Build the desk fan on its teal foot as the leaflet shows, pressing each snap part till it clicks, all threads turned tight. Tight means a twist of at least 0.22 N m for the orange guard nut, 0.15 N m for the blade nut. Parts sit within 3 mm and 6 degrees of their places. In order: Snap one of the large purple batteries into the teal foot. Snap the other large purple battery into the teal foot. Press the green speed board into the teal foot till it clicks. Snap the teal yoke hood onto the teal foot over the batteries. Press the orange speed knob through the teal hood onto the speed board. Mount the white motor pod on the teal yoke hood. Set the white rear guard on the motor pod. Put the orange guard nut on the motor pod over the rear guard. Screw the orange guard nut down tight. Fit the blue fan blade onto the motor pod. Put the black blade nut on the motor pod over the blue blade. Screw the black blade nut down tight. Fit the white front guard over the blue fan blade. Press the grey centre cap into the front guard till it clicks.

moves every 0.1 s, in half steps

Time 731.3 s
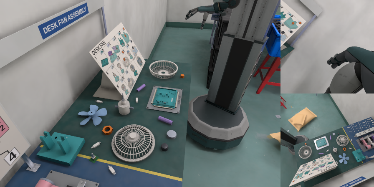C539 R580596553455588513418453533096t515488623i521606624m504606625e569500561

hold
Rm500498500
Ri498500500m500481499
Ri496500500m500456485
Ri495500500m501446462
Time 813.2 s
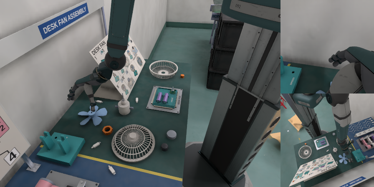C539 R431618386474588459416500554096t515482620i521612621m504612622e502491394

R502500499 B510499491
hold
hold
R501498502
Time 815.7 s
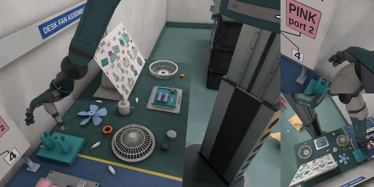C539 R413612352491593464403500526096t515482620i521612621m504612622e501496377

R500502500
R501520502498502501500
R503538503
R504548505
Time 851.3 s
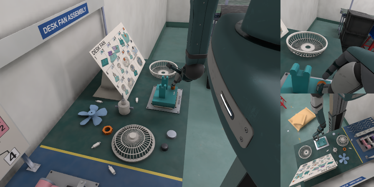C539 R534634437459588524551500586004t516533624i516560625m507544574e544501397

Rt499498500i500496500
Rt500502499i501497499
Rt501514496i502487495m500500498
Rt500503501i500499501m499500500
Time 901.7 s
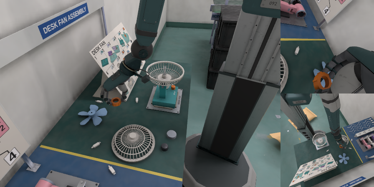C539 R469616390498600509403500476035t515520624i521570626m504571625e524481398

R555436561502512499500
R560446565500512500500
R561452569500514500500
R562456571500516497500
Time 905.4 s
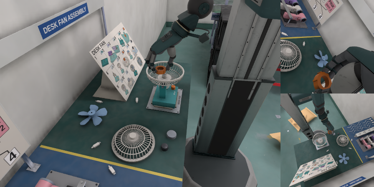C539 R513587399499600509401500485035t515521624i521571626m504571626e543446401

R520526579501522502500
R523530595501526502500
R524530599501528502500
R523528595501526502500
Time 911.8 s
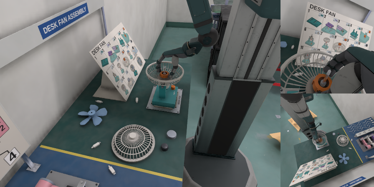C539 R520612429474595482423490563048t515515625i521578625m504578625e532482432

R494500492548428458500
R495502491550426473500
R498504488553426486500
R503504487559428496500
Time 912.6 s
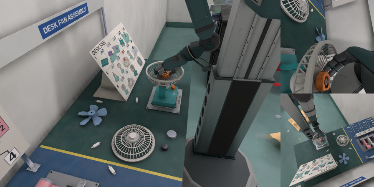C539 R520613428473582550407492463048t515515625i521578625m504578625e529488423

hold
R500500500500500500500
Rt500502500i500499500m500499500
Rt500512500i500489500m500489500
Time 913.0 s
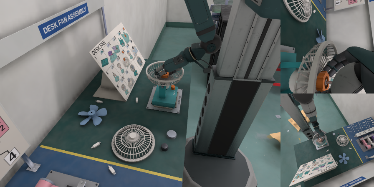C539 R520613428471580552408492461047t515516625i521578625m504578625e528489423

Rt500504500i500497500m500498500
Rt500500499i500496500m500496500
Rt500503499i500498500
R497498503479516494500t501509499i500494499m500495499
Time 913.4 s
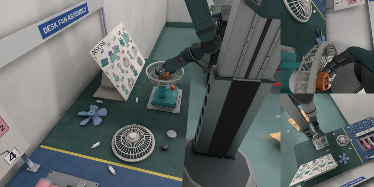C539 R520613428471580552408492461039t515519624i521572626m504574626e528489423

R495496507449542482500t501514498i500492498m500495498
R493496511435562480500t502516497i500492498m500495498
R495496509434570489500t502514497m500495499
R498496510440574499500t502511498
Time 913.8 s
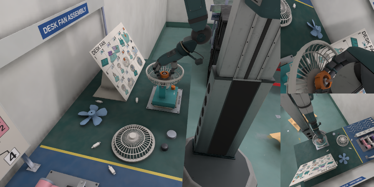C539 R520614429496598520400495503035t514522624i521570625m504572625e531477426

R500498510445574508500t502509499i499494499m501496500
R503498510449572523500t503511498i499493498
R508500509452572536500t503513497i499492498
R511502507455568549500m500496499
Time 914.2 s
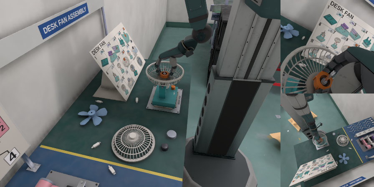C539 R520613429482597485418493557035t514521624i521570625m504572625e532480432

R514502504456562564500
R513500503467544552500
R507498502485520525500
hold
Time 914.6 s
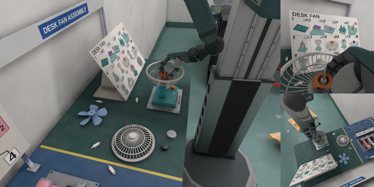C539 R521613429446580475444488582035t514521624i521571625m504572625e532496434

hold
R500500500500500500500
hold
hold
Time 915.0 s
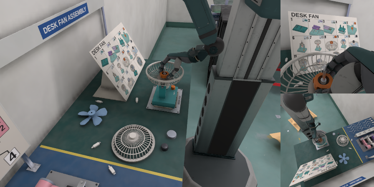C539 R521613430446580475444488582036t514521624i521571625m503572625e532497435

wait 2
Rt501507499i500495499m500498500
Rt500501500i500499500m500499500
Rt500498500i500502500m500502500
Rt500496500i500504500m500504500
Rt500495500i500506500m500506500
Rt501496500i500505500
hold
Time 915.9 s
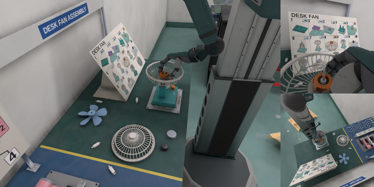C539 R521613430446580475444488582047t515515624i521578625m503578625e532497435

hold
R497498500510490487500m501500500
R490496498528466462500
R486494496540446444500
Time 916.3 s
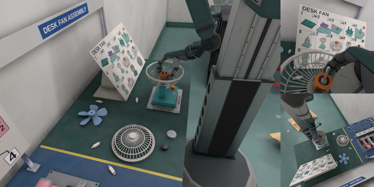C539 R520613429465591480429488570048t515515624i521578625m504579625e532490434

R489496493546434445500
R494498492547430457500
R495498491550428470500
R497498490552428481500
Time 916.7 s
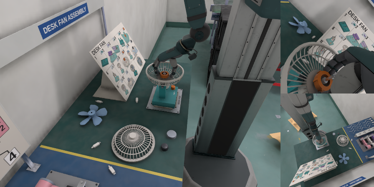C539 R520613429496600508402495521049t515515624i521578625m504579625e532476429

R500500487556428493500
R506502488563428505500
R507504489571432517500
R508504491559448519500
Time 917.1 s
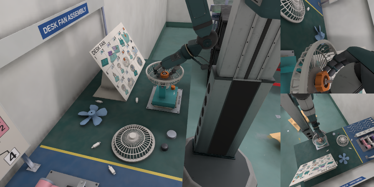C539 R520613428476585547406492467049t515515624i521578625m504579625e529484424

R505502493532474510500
hold
hold
Rt500505500i500495500m500495500
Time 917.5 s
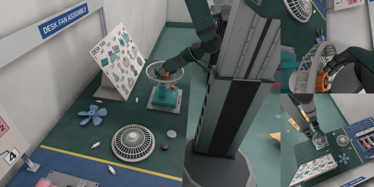C539 R520613428471580552408492460048t515515624i521578625m504578625e528489423

R502502499t500502500i500497500m500497500
Rt500506500i500497500
R498500501494504499500t500504500i500495500m500495500
R494498505468526490500t500504500
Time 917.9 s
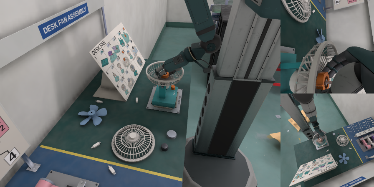C539 R520614428474583549407491464038t515520624i521573626m504573625e528489423

R491496508441552481500t500499500i500501500m500495500
R493494511433566484500t500502500i500498500m500499500
R496496511437570492500t501508499i500495499m500498499
R499498511441572504500t501513498i500491498m500496498
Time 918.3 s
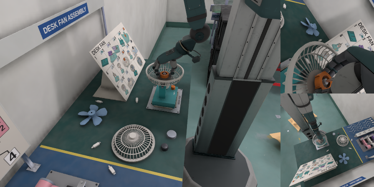C539 R520613428497599511401495516036t515521624i521571625m504573626e532476427

R503498510447574514500t501513497i500492498m500494498
R506500508450572527500t502511498i500494499
R509500508453570541500t502511498m500494499
R511502507454566555500t503512498i499493499m500493499
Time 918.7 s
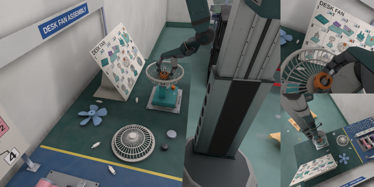C539 R520613429471594481425491566035t514521624i522570625m504572625e532482432

R512502506458558562500
R511502504474534544500
Rm500494499
hold
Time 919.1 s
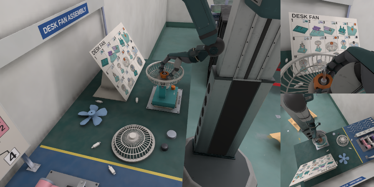C539 R521613429445580476444487582035t516521624i521570626m504572625e532497434

hold
Rt501510498i500494498m500496499
Rt500503500i500498500m500499500
Rt500499500i500501500m500501500
Rt500497500i500503500m500503500
Rt500495500i500505500m500505500
Rt500494500i500508500m500506500
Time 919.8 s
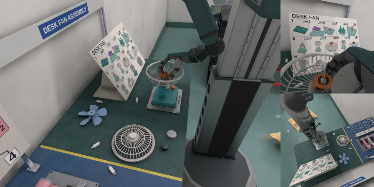C539 R521613429445580476444486582044t516517624i521575626m504576626e532497434

Rt500497500i500506500m500503500
Ri500502500
R499498498502496496500
R492498496517478471500
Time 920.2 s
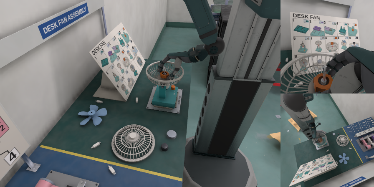C539 R521613429449583476441487580049t515515624i521578626m504578626e532497434

R487498497536454445500
R488496494545438441500
R491496492547432449500
R495496491549428465500
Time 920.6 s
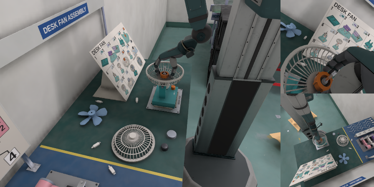C539 R520613429491599495409494540048t516515624i521578626m504578626e532478431

R497498490552426478500
R500500490555428489500
R503502487560428501500
R507504489565432514500
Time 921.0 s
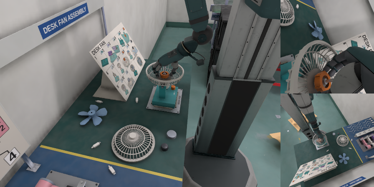C539 R520613428488593534401493485048t516515624i521578626m504578626e531478425

R508504488566438521500
R507502492543462514500
R503502497515488506500
hold
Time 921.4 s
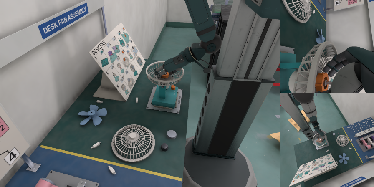C539 R521613428470580552408492461048t516515624i521578626m504578626e528489422

R501500502500500500500
hold
Rt500507500i500493500m500494500
R499500498t500502500i500498500m500499500
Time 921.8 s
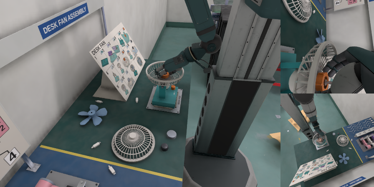C539 R521613428470580552408492461042t516518625i521575626m504575626e528489423

Rt500507499i500495499m500498499
Rt499505500i500498500m500494500
R500500500496504498500t499500500i500499500m500495500
R497498505470526488500t500498500m500495500
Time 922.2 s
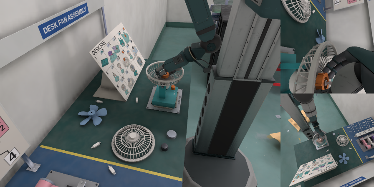C539 R520613428474583549407492464038t515519624i521574626m504571625e528489422

R492496509442552480500t500502500i500497500m501500500
R493496511433566484500t501508499i500494499m501498499
R496496511437570492500t501513498i500491498m500496499
R498498510441572504500
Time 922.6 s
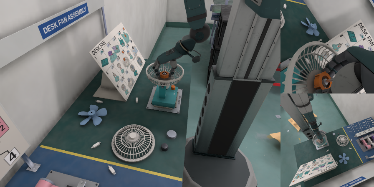C539 R520613428497599511401495516036t514520624i521571625m504572625e532476427

R502498509446574516500t502512498m500495499
R506498508450572527500t503513497i499492498
R509500508453570541500m500494498
R512502506454566555500
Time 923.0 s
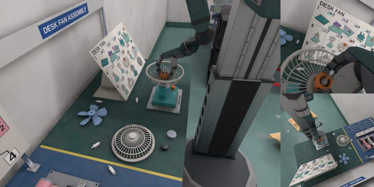C539 R520613429471594481425491566035t514521624i521570625m504572625e532481432

R514504504458558562500i500494499
R511502504474534544500
R506500501491512518500
hold
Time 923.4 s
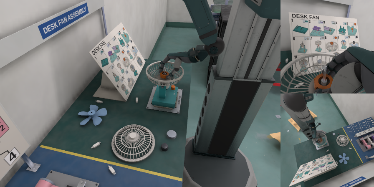C539 R520613429445580475444487582035t515521624i521570625m504572625e532497434

hold
Rt501509499i500495499m500495499
Rt500503500i500498500m500498500
Rt500499500i500501500m500501500
Rt500497500i500503500m500503500
Rt500495500i500505500m500505500
Rt500495500i500507500m500505500
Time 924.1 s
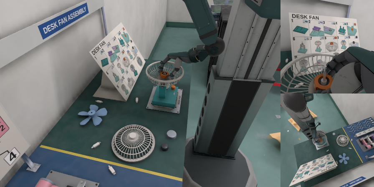C539 R521613429445580475444487582043t515517624i521575625m504576625e532497434

Rt500497500i500505500m500503500
hold
R500500500503496495500
R493498498520476471500
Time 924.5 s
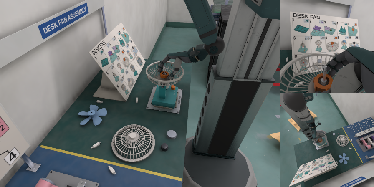C539 R521613429449583476441487580048t515515624i521578625m504578625e532496434

R487496497536454445500
R488496494543438442500
R491496492547432449500
R494498492549428465500
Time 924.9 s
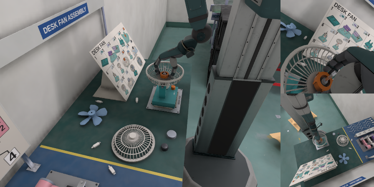C539 R520613429491600495409494540048t515515624i521579625m504578625e532478431

R497498490551426477500
R500500490556426490500
R503502487560428501500
R508504488567430513500
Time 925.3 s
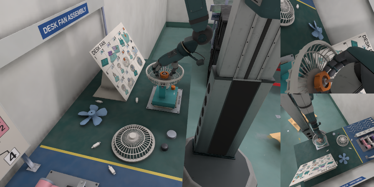C539 R520613428488593534401493484048t515515624i521579625m504578625e531478425

R508504488568438520500
R507502492543464514500
R503502497515488506500
hold
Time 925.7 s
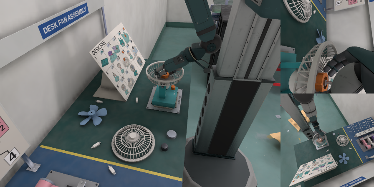C539 R521613428470580552409492460048t515515624i521579625m504578625e528489422

hold
Rt500507500i500494500m500494500
Rt500503500i500499500m500499500
Rt500507500i500496500m500498500
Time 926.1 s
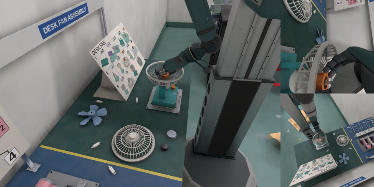C539 R521613428471580552409492460042t515519624i521576625m504576625e528489422

R498500501494504499500t500504500i500495500m500495500
R494498505468526490500m500495500
R491496508442552480500t500498500i500500499m500495500
R493496511433566484500t501500500i500498500m500498500
